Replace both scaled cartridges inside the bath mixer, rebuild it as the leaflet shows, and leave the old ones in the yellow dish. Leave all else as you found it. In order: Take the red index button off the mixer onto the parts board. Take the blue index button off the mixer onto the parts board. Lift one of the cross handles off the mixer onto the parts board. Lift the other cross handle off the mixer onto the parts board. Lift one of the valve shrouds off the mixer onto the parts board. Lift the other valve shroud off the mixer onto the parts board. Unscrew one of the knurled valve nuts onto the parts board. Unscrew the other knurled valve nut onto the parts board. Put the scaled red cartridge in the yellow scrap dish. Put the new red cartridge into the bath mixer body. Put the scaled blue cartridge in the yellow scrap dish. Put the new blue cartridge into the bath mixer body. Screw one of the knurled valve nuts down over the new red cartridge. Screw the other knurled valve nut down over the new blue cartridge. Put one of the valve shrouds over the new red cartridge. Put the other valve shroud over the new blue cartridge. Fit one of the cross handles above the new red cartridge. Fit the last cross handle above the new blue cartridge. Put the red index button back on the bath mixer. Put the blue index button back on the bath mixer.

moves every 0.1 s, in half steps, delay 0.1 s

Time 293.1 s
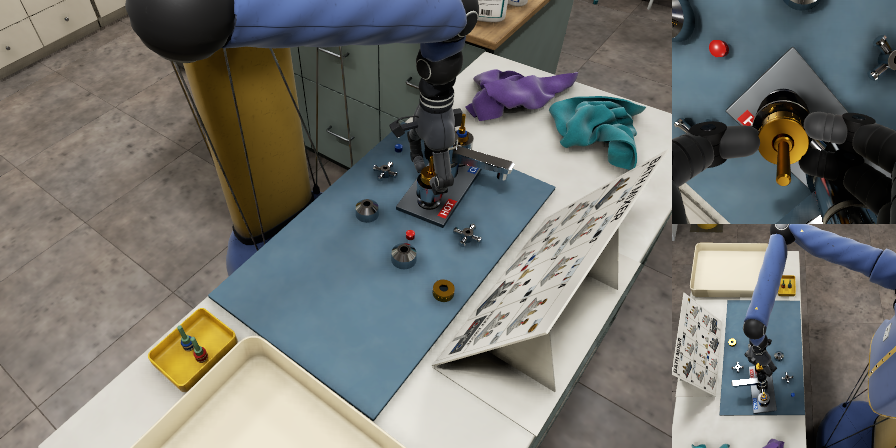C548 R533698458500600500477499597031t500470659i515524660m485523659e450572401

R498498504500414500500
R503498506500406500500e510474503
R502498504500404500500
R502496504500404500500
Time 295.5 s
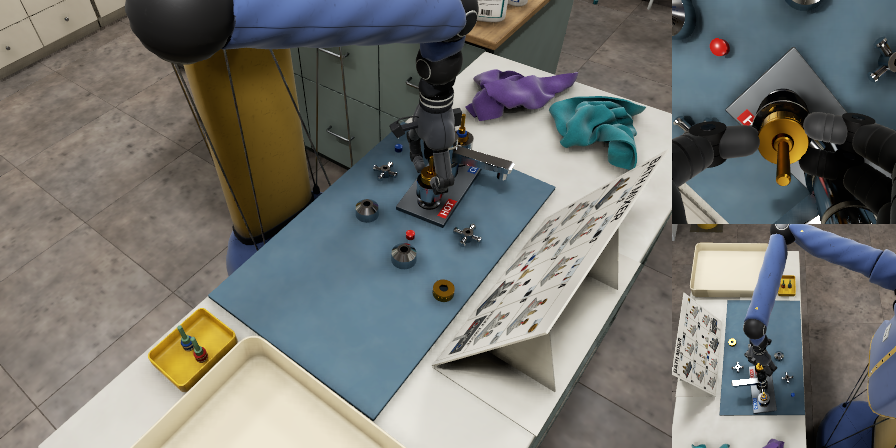C548 R533698458500600500473500596031t500470659i515524659m485523659e450573401

R500498504500408500500
R502496504500404500500
R500496504500404500500i500501500e511474505
R500498504500404500500
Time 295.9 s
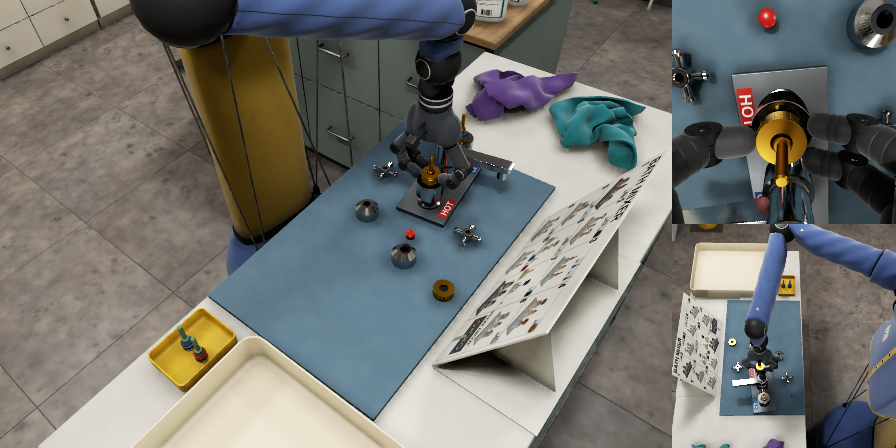C548 R533698458500600500418500557036t500468658i515526659m485526659e452568401

R500498502500404500500t500501500
R498498502500404500500t500502500m500502500e509478505
R500496502500418500500t500504501i500496501m500497501
R500496504500454500500t500504500i500500501m500499501
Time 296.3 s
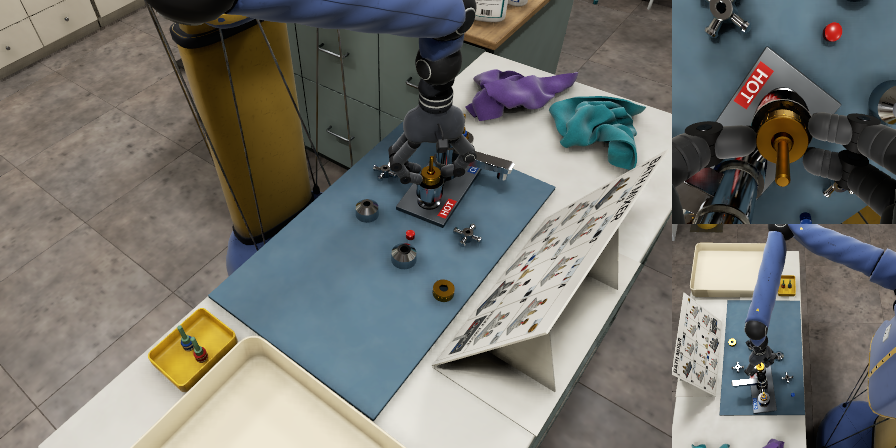C548 R533698458500600500401500489036t500469658i515527659m485527659e455562403

R500498504t500504499i500499500m500498500
Rt500505497i500498498m500497498
R498498502500514500500t500505498
R498498502500550500500t500506498i500496499m500497499
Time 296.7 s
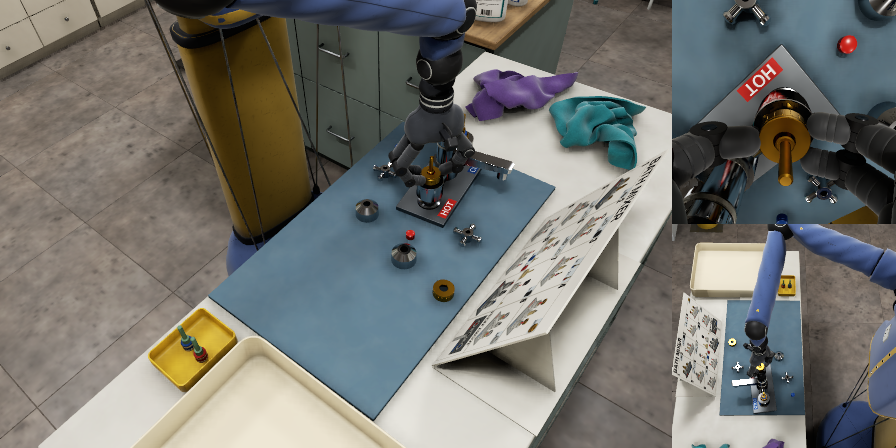C548 R533699458500600500403500478031t500472658i515526659m485524659e456560403

R498498502498584500500e485524491
R498498502498596500500
R498498502500598500500m500498500e485526493
R496498502500598498500
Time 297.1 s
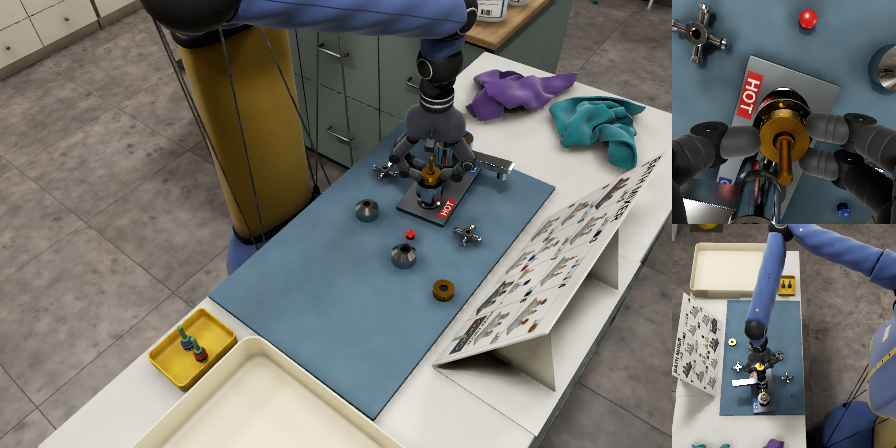C548 R533698458499600500407500536030t500472658i515525659m485523659e454565402

R496498502498598500500
R496498502500598500500i500497499
R496498504500598500500e490528497
R494498505500576500500t500503499i500499500m500499500
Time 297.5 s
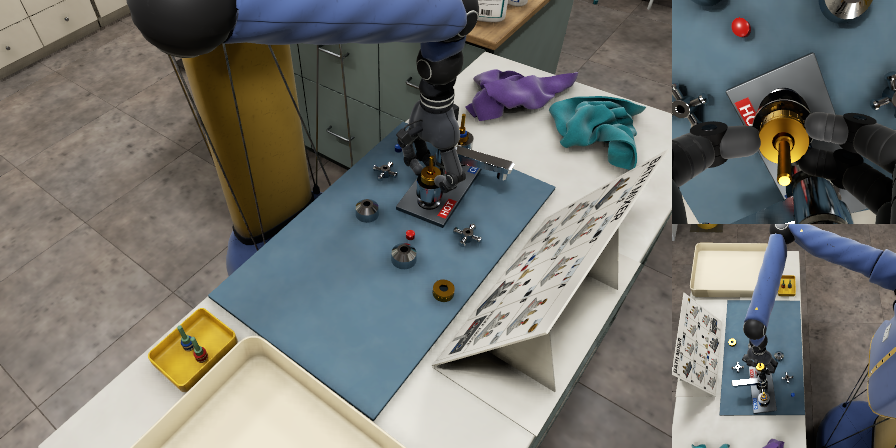C548 R533698458500600501455500589030t500471659i515524659m485523659e451571401

R497500506500536500500t500500499i500501500m500499500
R496500504498488500500t500498500i500502500m500501500
R498498504498442500500t500498500i500504500m500503500
R498498504500414500500i500503500e506478501
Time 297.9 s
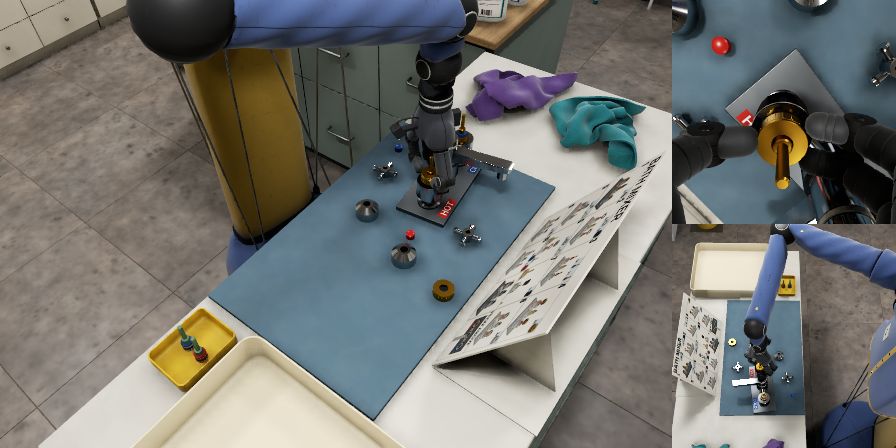C548 R533699458500600500467500594033t500469659i515525659m485523659e451573401

R500498504500404500500t500499500
R500498504500404500500
R502496504500406500500e508472503
R500496502500404500500
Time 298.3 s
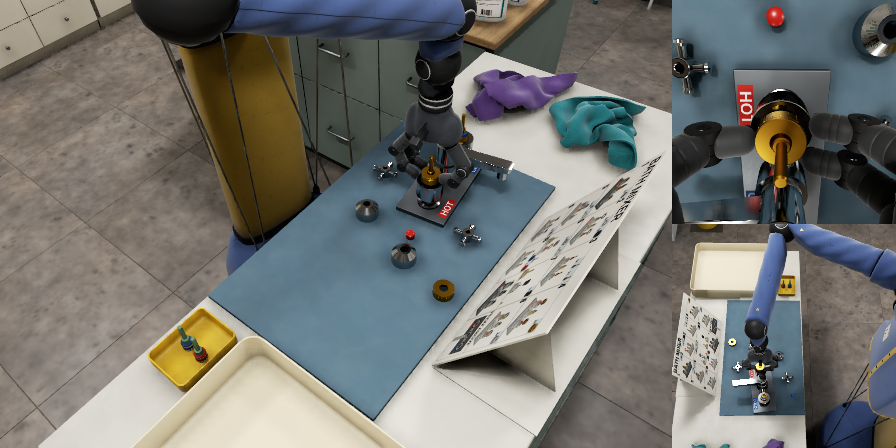C548 R533699458500600500413500549037t500467659i515528659m485525659e452568402

R500496502500404500500
R500498504500406500500t500505500i500499501m500499501
R500498502500434500500t500508500i500496501m500498501
R500498502500472500500
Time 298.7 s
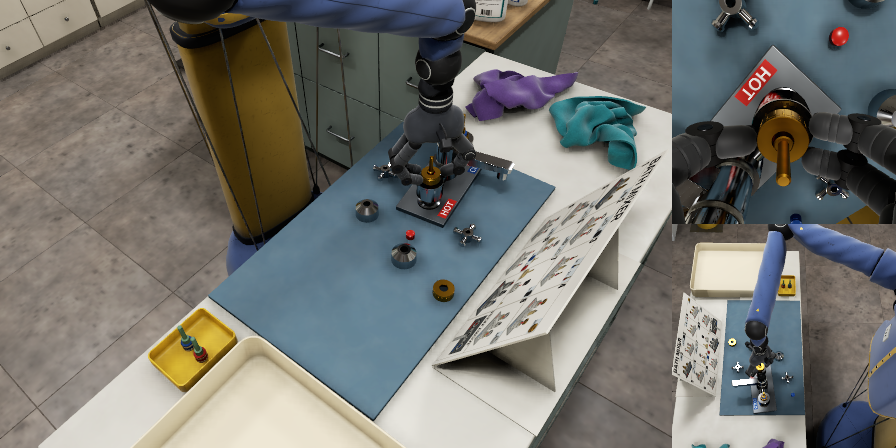C548 R533699458500600500402500482034t500470659i515527660m485525660e455562403

Rt500502499i500500499m500500499
R498498504500502500500t500503498i500500499m500499499
Rt500505497i500498498m500497498
hold
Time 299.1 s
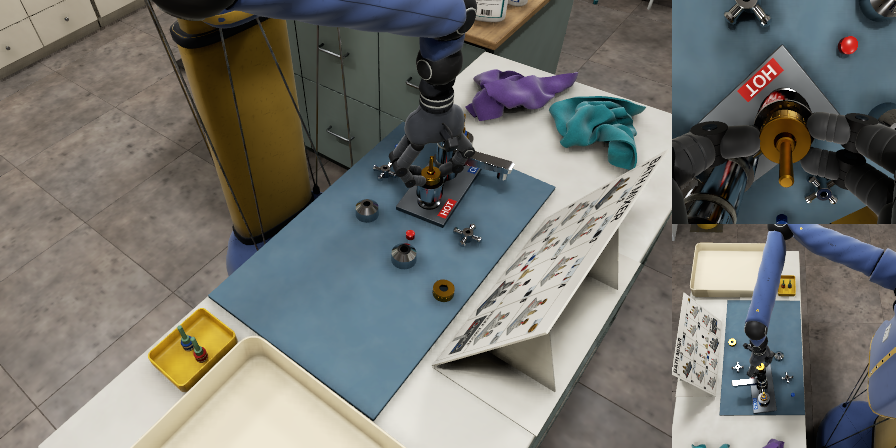C548 R533699458500600500403500476031t500472659i515526660m485524660e455561403

Rt500506498i500496499m500496499
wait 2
R498498502500532500500e496506498
R498498502500572500500
R496498504498594500500
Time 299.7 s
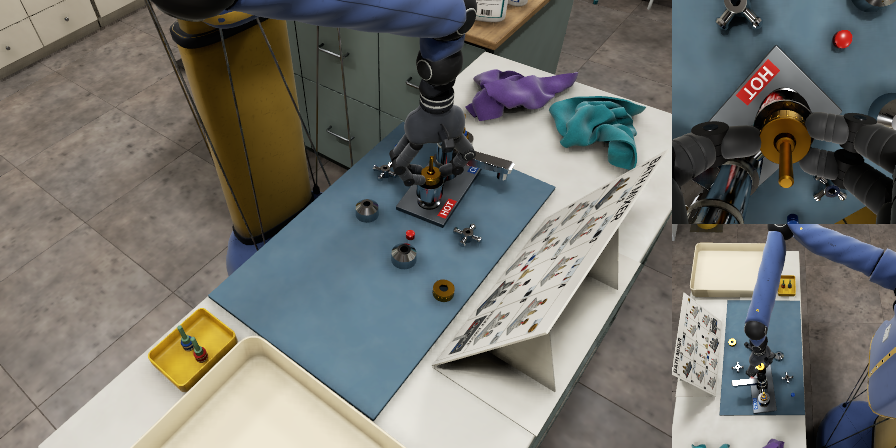C548 R533699458500600500400500493029t500472659i515525660m485523660e455561403

R496498504498598500500
R496498502500598500500
R496498504500598500500e485528493
R496498504498598500500
